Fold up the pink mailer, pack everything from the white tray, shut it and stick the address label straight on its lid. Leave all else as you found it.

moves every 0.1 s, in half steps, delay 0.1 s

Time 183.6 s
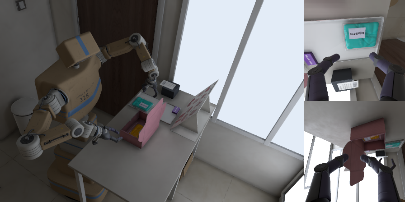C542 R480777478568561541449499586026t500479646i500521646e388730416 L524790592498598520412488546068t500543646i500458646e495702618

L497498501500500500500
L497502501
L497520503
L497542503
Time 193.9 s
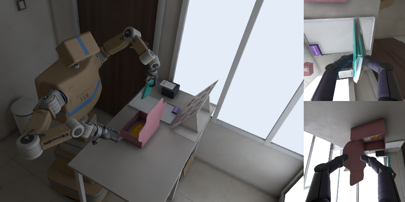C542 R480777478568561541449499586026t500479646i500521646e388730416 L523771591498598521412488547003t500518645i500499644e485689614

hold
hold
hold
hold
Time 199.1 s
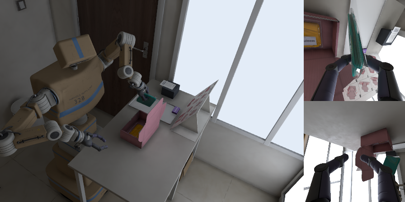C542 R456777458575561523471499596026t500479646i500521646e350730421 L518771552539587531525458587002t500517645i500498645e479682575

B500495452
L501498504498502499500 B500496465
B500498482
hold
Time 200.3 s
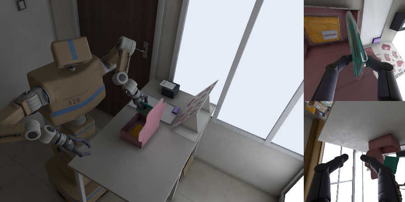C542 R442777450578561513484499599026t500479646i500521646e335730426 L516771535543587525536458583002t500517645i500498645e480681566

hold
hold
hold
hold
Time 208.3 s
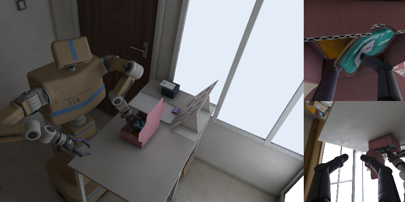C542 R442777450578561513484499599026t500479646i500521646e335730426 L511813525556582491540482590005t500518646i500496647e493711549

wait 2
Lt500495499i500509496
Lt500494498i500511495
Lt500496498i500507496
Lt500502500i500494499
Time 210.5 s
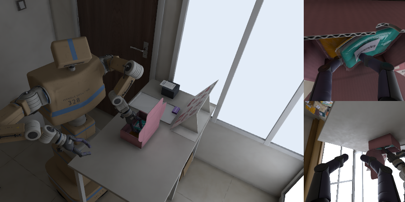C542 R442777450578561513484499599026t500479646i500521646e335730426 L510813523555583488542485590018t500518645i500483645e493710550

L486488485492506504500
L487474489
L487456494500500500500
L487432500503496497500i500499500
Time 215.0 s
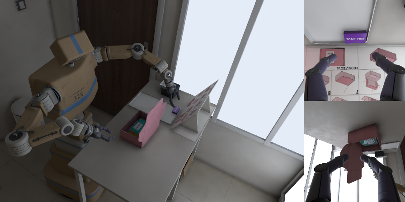C542 R468777478569562538452499588026t500479646i500521646e375730420 L577802587543587477546500589082t500549646i500451646e497727626

hold
hold
hold
hold
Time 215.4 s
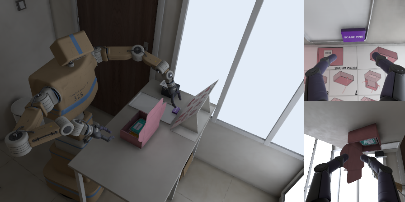C542 R468777478569562538452499588026t500479646i500521646e375730420 L578802587544587477546500589082t500549646i500451646e497728626

hold
L495496503
hold
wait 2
L497516501
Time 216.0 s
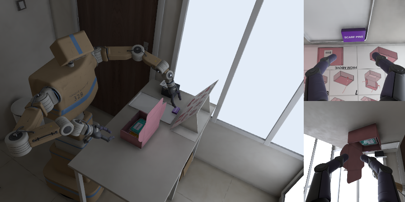C542 R468777478569562538452499588026t500479646i500521646e375730420 L578802587544587477546500589082t500549646i500451646e497728626

L496538501500502500500
L496548501
L496548499
L496544501
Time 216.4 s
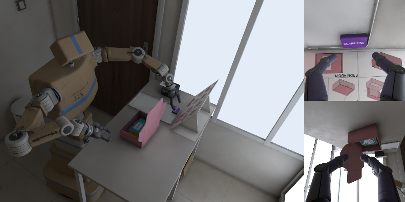C542 R468777478569562538452499588026t500479646i500521646e375730420 L577812587543587477547500588082t500549646i500451646e497734625

L496534501
L496524501
L496516501
L494508498
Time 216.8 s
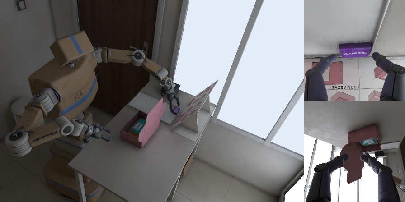C542 R468777478569562538452499588026t500479646i500521646e375730420 L577818587544587477547500588082t500549646i500451646e498738624

L493502496
L491498489
L488496485
L488498485
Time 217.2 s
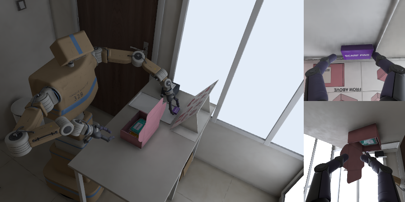C542 R468777478569562538452499588026t500479646i500521646e375730420 L576819584544587477547500588082t500550646i500451646e498738624

L487502487
L489508490
L493508496
L494504498
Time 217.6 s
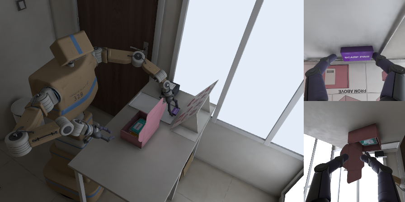C542 R468777478569562538452499588026t500479646i500521646e375730420 L575820582544587477547500588082t500550646i500451646e498739623

hold
L497498501
hold
hold
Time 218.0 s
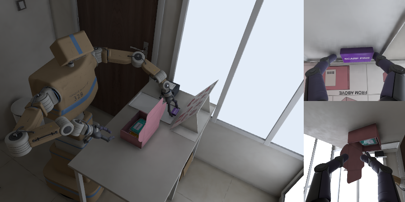C542 R468777478569562538452499588026t500479646i500521646e375730420 L575821582544587477547500588082t500550646i500451646e498739623

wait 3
L496496505
hold
hold
L497498501
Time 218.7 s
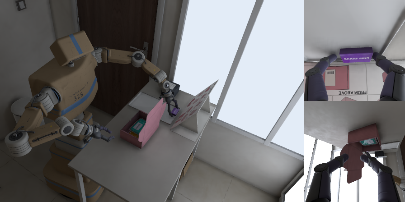C542 R468777478569562538452499588026t500479646i500521646e375730420 L575821582544587477547500588082t500550646i500451646e498739624

hold
Lt500487500i500513500
hold
Lt500499500i500502501
Lt500498499i500506500
Lt500493499i500513499
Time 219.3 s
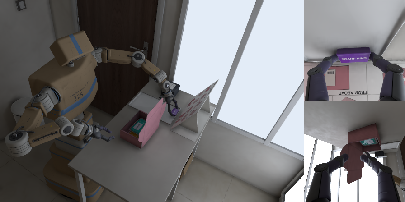C542 R468777478569561538452499588026t500479646i500521646e375730420 L575821582544587476547500588069t500543646i500457647e497739623

Lt500487498i500518497
Li500516498
Lt500487498i500518497
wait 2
L493486502
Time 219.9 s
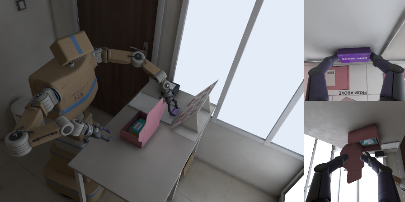C542 R468777478569562538452499588026t500479646i500521646e375730420 L574821582544587476547500588064t500541646i500459646e498739623

L489472503
L484456503
L476444503
L460430501
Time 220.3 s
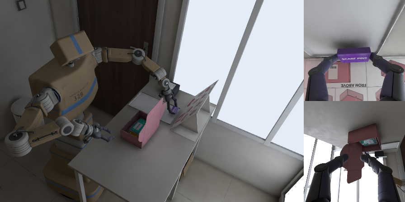C542 R468777478569561538452499588026t500479646i500521646e375730420 L571813582544587477547500588064t500541646i500459646e497733629

L442424502e487440546
L432418502499504502500
L425422502501508503500
L412434492503518503500
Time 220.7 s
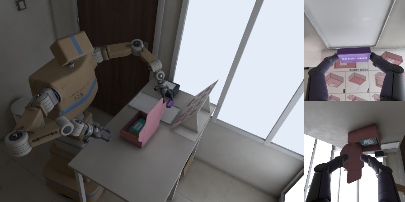C542 R468777478569561538452499588026t500479646i500521646e375730420 L558796582544587475550500587064t500541646i500459646e493720640

L403456482504528506500
L399466475506534506500
L399470468506534506500
L408476459504534506500
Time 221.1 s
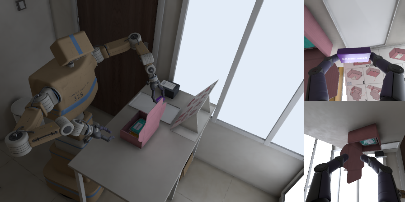C542 R468777478569561538452499588026t500479646i500521646e375730420 L538789577536588470567498574064t500541646i500459646e490714646

L417482447504534506500e501478479
L430490432503534505500e506478458
L440496421503534505500
L450504410501534504500
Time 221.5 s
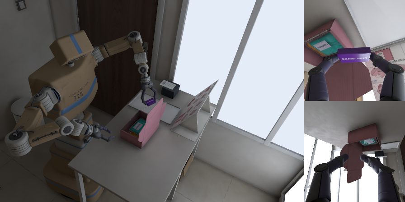C542 R468777478569562538452499588026t500479646i500521646e375730420 L522787563525590465583498555064t500541646i500459646e491710638

L457504401499534504500
L461506401499534502500
L463506403499532502500
L468506420499526502500
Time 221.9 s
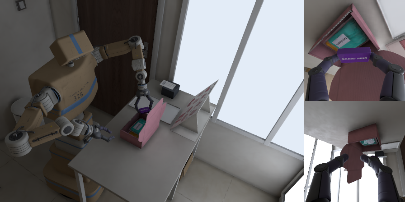C542 R468777478569562538452499588026t500479646i500521646e375730420 L514789541514591461594500533064t500541646i500459646e493711621

L477502444498518499500
L486500472498510499500
L496498494
hold
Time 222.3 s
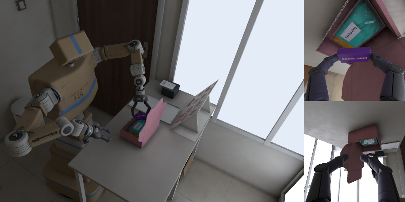C542 R468777478569561538452499588026t500479646i500521646e375730420 L510789533510591459597500525064t500541646i500459646e493712614

L499498504498500499500
hold
L499496502
hold
L499500502
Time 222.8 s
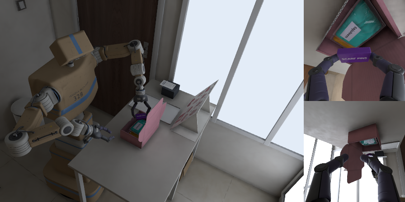C542 R468777478569561538452499588026t500479646i500521646e375730420 L511789533510591459597500525064t500541646i500459646e493713615

L502512501
L504528495e503516484
L506546494e504524480
L504556495
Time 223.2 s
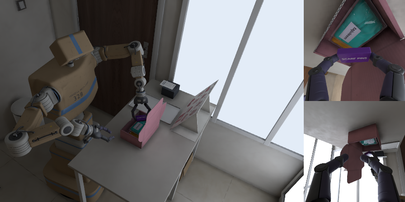C542 R468777478569561538452499588026t500479646i500521646e375730420 L512795532510591459597500525064t500541646i500459646e493715613

L501558498
L499552502
L499544502
L499534504
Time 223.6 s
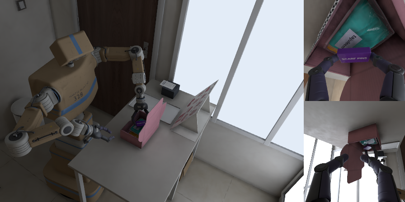C542 R468777478569561538452499588026t500479646i500521646e375730420 L512807531510591459597500525064t500541646i500459646e495723611

L499524504
L499514504
L499506502
hold
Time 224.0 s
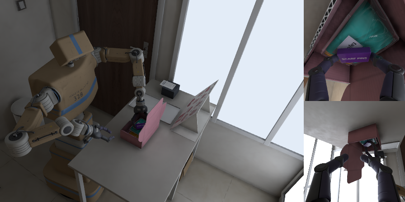C542 R468777478569561538452499588026t500479646i500521646e375730420 L512811531510591459597500525064t500541646i500459646e495726610

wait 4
L499498502
hold
hold
Lt500491499i500514498
Lt500497500i500505500
Lt500501500i500499500
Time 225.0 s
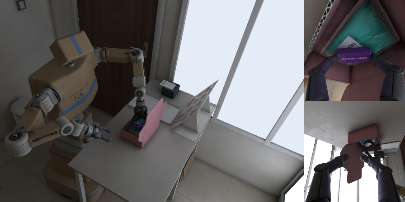C542 R468777478569561538452499588026t500479646i500521646e375730420 L512811531510591459597500525065t500541646i500459646e495726610

Lt500503500i500497500
Lt500505500i500495500
Lt500506500i500495500
Lt500504500
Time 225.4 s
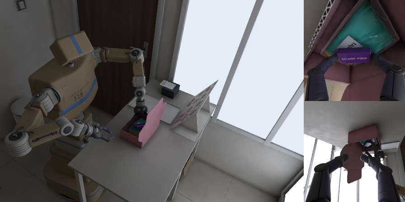C542 R468777478569561538452499588026t500479646i500521646e375730420 L512811531510591459597500525072t500545646i500456646e495726610

Li500499500
hold
hold
L497484508
L496466513
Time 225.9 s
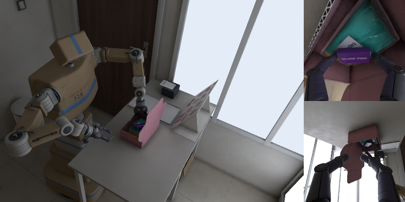C542 R468777478569561538452499588026t500479646i500521646e375730420 L512810532510591459597500525077t500547646i500453646e495725611

L495442521
L493424527
L491412533e488442530
L489412532
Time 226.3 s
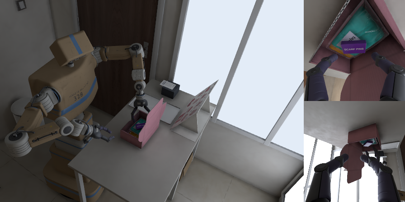C542 R468777478569561538452499588026t500479646i500521646e375730420 L511796537511590459597500525077t500547646i500453647e494716618

L493444521
L497478509
hold
hold
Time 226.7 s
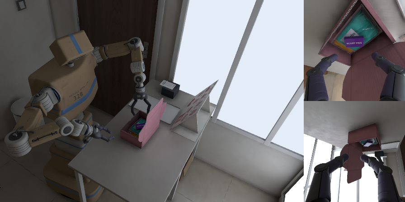C542 R468777478569561538452499588026t500479646i500521646e375730420 L510789539510590459597500525077t500548646i500453647e493711620

R512496502t500493500i500506500 L512494527494504500500t500494500i500506500
R528494499t500489500i500510500 L527490558484508499500t500487500i500512500
R547492499 L543486592473514497500i500512500
R558492496498498499500t500495500 L554482615467518497500t500493500i500507500
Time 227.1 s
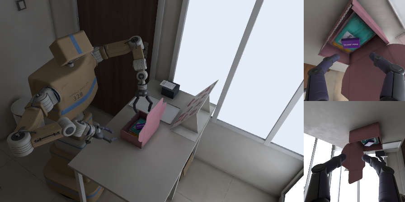C542 R474776477569562539452499588043t500470646i500529646e380729420 L516787550509585449598501519058t500537646i500462647e493715637

R563492496 L557482618465518499500t500492499i500514498
R564492492 L564480610463518498500t500496500i500504500
R562492491 L576476570463518496500t500489498i500516497
R562492491500498500500 L591472530463516496500t500500501i500498501
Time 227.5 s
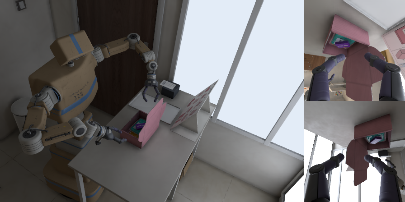C542 R488775476568562539451500587046t500468646i500531646e391727422 L530782570502569427600503505042t500530645i500472646e487725660

R562494491 L604468491468514496500
R560492491e552490520 L609466465472512495500
R547492492e542488518 L587470460482506496500
R533492496 L564476467t500501500
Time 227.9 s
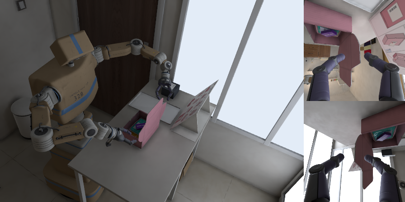C542 R501775474567562540449499586046t500468646i500531646e402725425 L552776566496553416600501496045t500531646i500469647e494729643

R515494499 L532484481
L509492491
L499496497
hold
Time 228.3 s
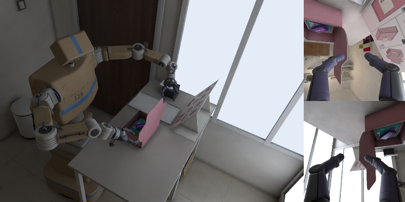C542 R503774474568562540450500586046t500468646i500531646e403725426 L557775563497553415600500496046t500532646i500469647e496730635

hold
hold
R498498499 L494496500
L492496499
hold
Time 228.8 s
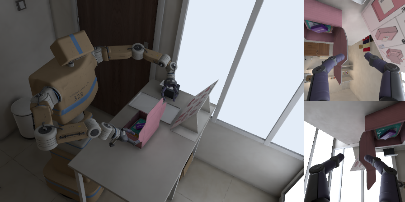C542 R503774474568562540450500587046t500468646i500531646e403725426 L557775563497553415600500497046t500532646i500469647e496730635

hold
L496496501
hold
R502500507t500505500i500495500 L491498495t500495500i500505500
R510502520499498497500 L482502485
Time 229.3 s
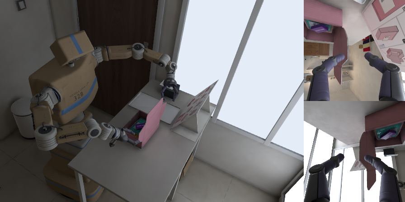C542 R504774474568562540450500587045t500469646i500531646e404725426 L556774562497553415600500497045t500531646i500470647e496729636

R518506534t500505500 L475506475500498500500t500495500i500505500
R524508542500500500500t500505500i500496500 L470510463t500495500i500505500
R525510546t500505500i500496500 L470510458t500495500i500505500
R521508539500500500500t500505500i500496500 L475508462t500495500i500505500
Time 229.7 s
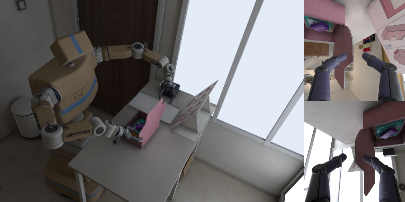C542 R509777482568562540449500586033t500476646i500525646e411726430 L551777555498553415600500498032t500524646i500476647e496730638

R515506532t500505500i500496500 L479506470t500495500i500505500
R508502522t500505500i500496500 L482502479t500495500i500505500
R503500511t500505500i500496500 L489500490t500495500i500505500
R501498504t500505500i500496500 Lt500495500i500505500
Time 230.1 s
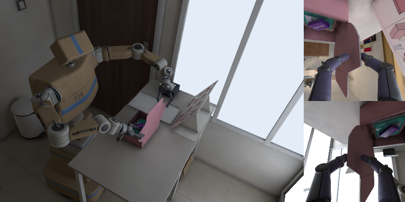C542 R511778487568562540449500586022t500482646i500521646e415727432 L548778550498553415600500498020t500518646i500482647e496731638

Rt500505500i500496500 L496498499t500495500i500505500
R497498501t500505500i500496500 Lt500495500i500505500
Rt500505500i500496500 Lt500495500i500505500
Rt500505500i500496500 Lt500495500i500505500
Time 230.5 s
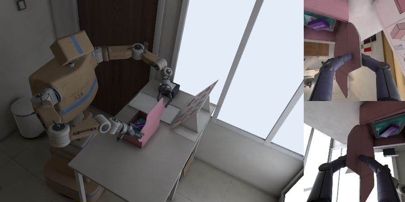C542 R512778487568562540449500586012t500488646i500516646e415727433 L548778550498553415600500498008t500512646i500487647e496732638

Rt500505500i500496500 Lt500495500i500505500
Rt500505500i500499500 Lt500495500i500505500
Rt500503499i500496499 Lt500495498i500507497
Rt500512494i500483493 Lt500484491i500525486
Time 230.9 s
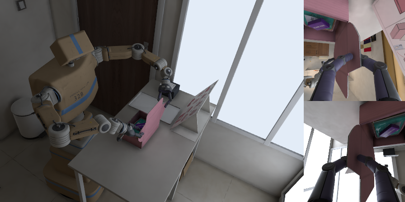C542 R512778487568562540449500586004t500493646i500513646e415727433 L548778550498553415600500498002t500509647i500490647e496732638

Rt500520487i500470483 Lt500473482i500539472
Rt500516490i500476487 Lt500470479i500543466
Rt500517491i500475487 Li500543466
Rt500518490i500472484 Lt500472481i500543467
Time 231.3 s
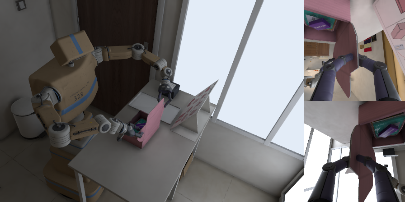C542 R512778488568562540449500586000t500495644i500510645e416727433 L548778550497553415600501497000t500505644i500491646e496732638

Rt500521488i500468481
Rt500524485i500464477
Rt500526482i500461472
Rt500527481i500459470
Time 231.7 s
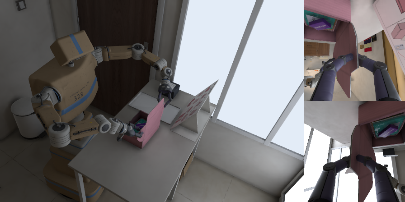C542 R512778488567562540449500586000t500496644i500510645e416727433 L548778550497553415600501497000t500505644i500492646e496732637

hold
hold
hold
R494496500500504500500 L494496504500494500500
R489496503500510500500 L489496507500490500500e495498521
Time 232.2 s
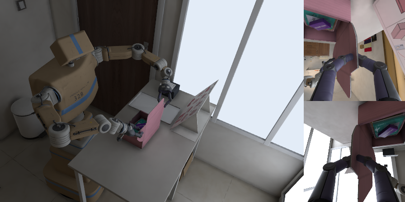C542 R512778488567562540449500586000t500496644i500510645e415727433 L548778550497553415600501497000t500505644i500492646e496732638

R484496509500516500500 L482496509501486498500e490496535
R480496515500520500500 L476496509501482498500
R480496523498522499500 L470498507500476500500
R482496528498526499500 L466496501500472500500
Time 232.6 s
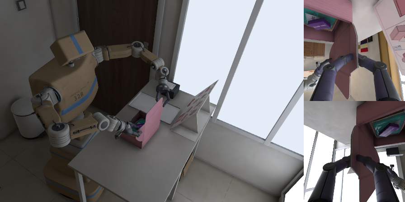C542 R509778490572562532459500591000t500496644i500510645e416726433 L544778551507553416600500508000t500506644i500492646e493731648

R489496534500528500500e534480530 L464496494500472500500
R494496538502528501500e545474542 L463496485500472500500
R497496541500528500500 L463496479498474499500
R499498540501526498500 L463498477498478499500t500474483
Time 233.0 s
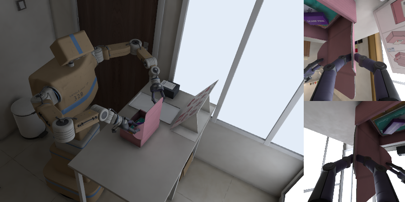C542 R507778495576562517478500598000t500496644i500509645e424721440 L539778551525554419595500530000t500504644i500492646e490732655

R503498537501522498500 L469498479500480500500t500475484i500543465
R501500534500518500500 L469500479500484500500
R494504532500512500500t500525483i500459469 L465504484500492500500
R484510530500506500500 L460510493500496500500
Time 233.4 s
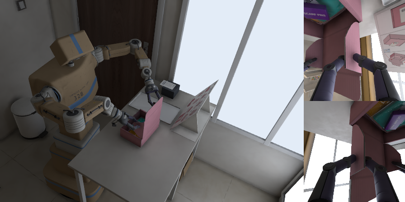C542 R507779501579562505494500600000t500498643i500510646e432717451 L534779549538553424590500545000t500504643i500492647e490732655

R472518533 L454520499
R466528533 L450528504
R466538533 L449536506t500473482i500543465
R466544533 L450544504
